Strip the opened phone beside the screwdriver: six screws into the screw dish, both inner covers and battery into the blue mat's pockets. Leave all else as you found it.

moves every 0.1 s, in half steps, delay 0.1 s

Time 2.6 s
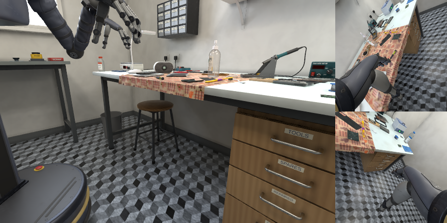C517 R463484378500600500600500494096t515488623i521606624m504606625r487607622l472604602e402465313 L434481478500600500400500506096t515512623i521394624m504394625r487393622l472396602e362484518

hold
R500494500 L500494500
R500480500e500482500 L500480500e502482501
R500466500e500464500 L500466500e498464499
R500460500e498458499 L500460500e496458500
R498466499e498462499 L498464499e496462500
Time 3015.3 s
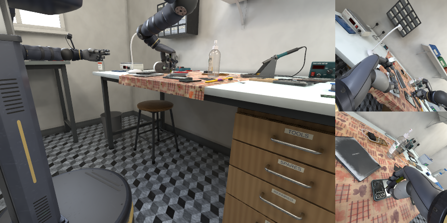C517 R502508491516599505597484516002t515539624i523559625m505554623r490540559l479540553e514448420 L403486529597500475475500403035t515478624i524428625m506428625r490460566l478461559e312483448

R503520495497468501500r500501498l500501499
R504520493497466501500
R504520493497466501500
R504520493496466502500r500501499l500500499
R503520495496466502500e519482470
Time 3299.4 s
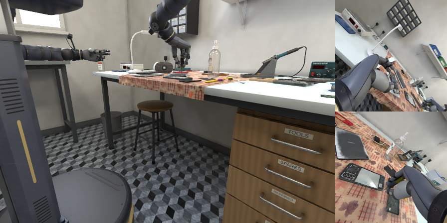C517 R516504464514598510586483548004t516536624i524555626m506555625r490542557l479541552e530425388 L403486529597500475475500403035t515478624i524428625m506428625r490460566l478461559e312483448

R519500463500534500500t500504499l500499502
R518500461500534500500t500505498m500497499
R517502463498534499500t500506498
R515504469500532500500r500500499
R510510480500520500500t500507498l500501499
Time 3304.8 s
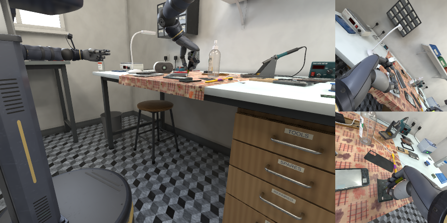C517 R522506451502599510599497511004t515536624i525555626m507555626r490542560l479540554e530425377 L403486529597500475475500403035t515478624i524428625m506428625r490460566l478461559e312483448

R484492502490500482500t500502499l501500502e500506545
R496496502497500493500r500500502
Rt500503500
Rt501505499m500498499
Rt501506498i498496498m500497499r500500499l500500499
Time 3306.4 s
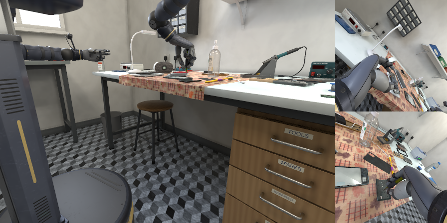C517 R520504451513599505598486512004t515536625i524555626m507555625r490542559l478541553e530427385 L403486529597500475475500403035t515478624i524428625m506428625r490460566l478461559e312483448

R501498520498486499500t500502499i499497499m500499499r500499502
R505498544499472497500r500499502l500499502
R506498554499466497500r500500502
R505498555499464497500t500504499
R506498556501462498500t501506498i499496498m500497499
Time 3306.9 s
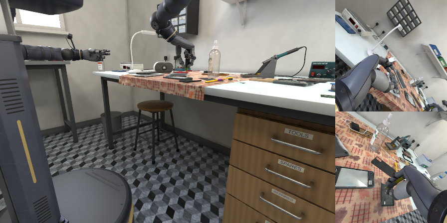C517 R520504459514599507595485528005t515535624i524555626m507555625r490541562l478540556e530426387 L403486529597500475475500403035t515478624i524428625m506428625r490460566l478461559e312483448

R506498554501464498500t501507498i499495498r500500498l500501499
R507498552502464497500t501508498i499494498m500496499l501501498e500488514
R505500551499466497500t501510497i498493498m499495498r500500497
R503506535501478498500r499500497l500501498
R502514516501490498500t501508498i498494498m500496498l500500498
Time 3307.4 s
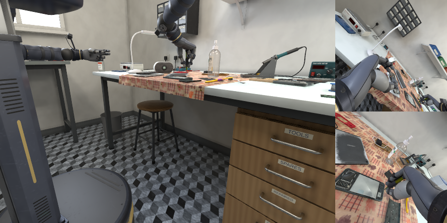C517 R522504474513599511579483559003t515536624i525555626m506555625r490541560l479541555e530424390 L403486529597500475475500403035t515478624i524428625m506428625r490460566l478461559e312483448

R501512503t500506498i499495498m500497498r500501498l500500498
R501504498t500505499i499496499m500498499r500501499
R500500500502500501500t500504499r500501501l500500501
Rt500503499m500499499r500500502
Ri499497498r500499503l501499502
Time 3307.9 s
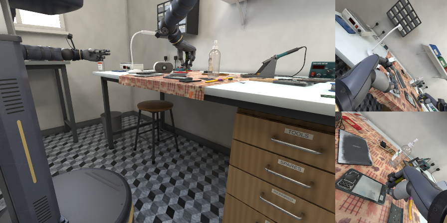C517 R522506476513598512576483562004t515536624i525555626m506555625r490542558l478541552e530425391 L403486529597500475475500403035t515478624i524428625m506428625r490460566l478461559e312483448

Ri499497499r500499503l501499502
Rt501503500i499498499m500499500l501499502
Rt501505499i499496499m500497499
Rt501506498i498495498r500500499
Rt501505498l500501499
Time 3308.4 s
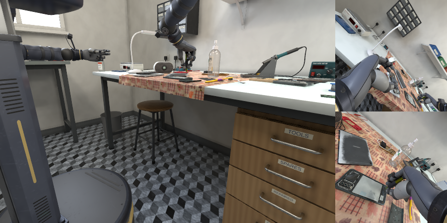C517 R522506476513598512576482562004t515536625i525555626m506555625r490541562l479540556e530425391 L403486529597500475475500403035t515478624i524428625m506428625r490460566l478461559e312483448

Rt501504499i499496499m500498499
hold
Rt500505499m500498499
hold
hold
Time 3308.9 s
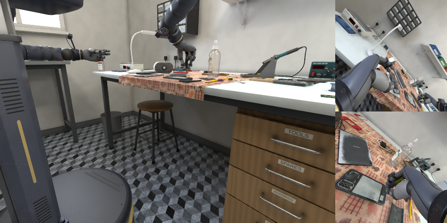C517 R522506476513598512576482562004t515536624i525555626m506555625r490541560l479540555e530425391 L403486529597500475475500403035t515478624i524428625m506428625r490460566l478461559e312483448

Rt501504499
R499500497t501503499m500499499r500500501l500500501
R498504496i499497498l500499501
R499508494t500502500i499497499m500499500r500500502
R499508497i499498499l501499501
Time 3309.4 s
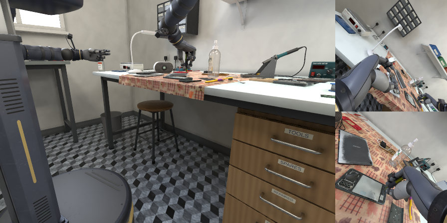C517 R522506476513598512576482562004t515536624i525555626m506555625r490541561l478540555e530425391 L403486529597500475475500403035t515478624i524428625m506428625r490460566l478461559e312483448

Rt501505499i499496499m500497499
R500502500r500500499
Rm500498499l500501499
Rt500503499i499497499
hold
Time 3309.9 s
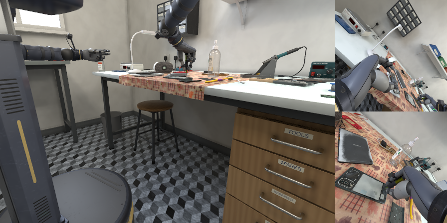C517 R522508476513598512576482562004t515536625i525555626m506555625r490541561l479540556e530426391 L403486529597500475475500403035t515478624i524428625m506428625r490460566l478461559e312483448

Rt500502499m500499499r500500501l500500501
hold
Ri499498499r500500502l500499502
hold
Rt501505499i499497499m500498499l501500500
